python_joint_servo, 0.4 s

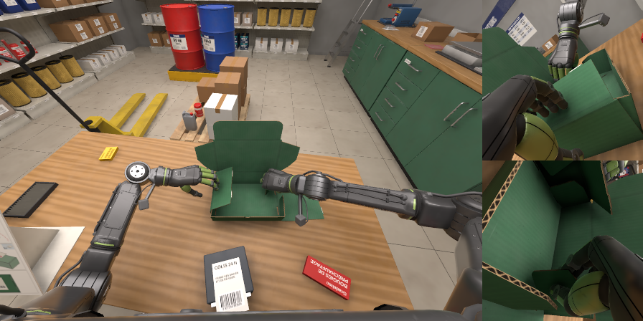R joints 59 53 -91 113 29 -28 2, 473 -121 847, 52 -4 -85, 24 96 11, 0, tips 18 41 123, 21 54 126, 6 50 123, -11 47 120, -27 50 109. L joints 16 26 -9 97 91 -80 -65, 428 113 891, 6 -51 -86, -12 85 -51, 58, tips 15 -9 125, 22 -81 125, 4 -84 125, -13 -85 122, -28 -87 110. Torso joints 445. Base. Head -1 48. Camera 101 -1 1413, 67 -1 -74, -2 -100 0
right.servo_j([1.036, 0.929, -1.587, 1.970, 0.502, -0.489, 0.035])
right.gripper.move(0.000)
right.move_thumb(0.018, 0.041, 0.123)
right.move_index(0.021, 0.054, 0.126)
right.move_middle(0.006, 0.050, 0.123)
right.move_ring(-0.011, 0.047, 0.120)
right.move_little(-0.027, 0.050, 0.109)
left.servo_j([0.275, 0.447, -0.163, 1.699, 1.584, -1.389, -1.136])
left.gripper.move(0.058)
left.move_thumb(0.015, -0.009, 0.125)
left.move_index(0.022, -0.081, 0.125)
left.move_middle(0.004, -0.084, 0.125)
left.move_ring(-0.013, -0.085, 0.122)
left.move_little(-0.028, -0.087, 0.110)
torso.move(0.445)
base.move(0.000, 0.000, 0.000)
head.move(-0.017, 0.837)

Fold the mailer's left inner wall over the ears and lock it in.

right.servo_j([1.033, 0.929, -1.585, 1.971, 0.498, -0.483, 0.037])
right.move_thumb(0.019, 0.070, 0.108)
right.move_index(0.019, 0.032, 0.115)
right.move_middle(0.005, 0.040, 0.116)
right.move_ring(-0.011, 0.043, 0.118)
right.move_little(-0.027, 0.049, 0.109)
left.servo_j([0.283, 0.441, -0.192, 1.714, 1.540, -1.378, -1.110])
left.gripper.move(0.062)
left.move_index(0.021, -0.089, 0.125)
left.move_middle(0.004, -0.085, 0.125)
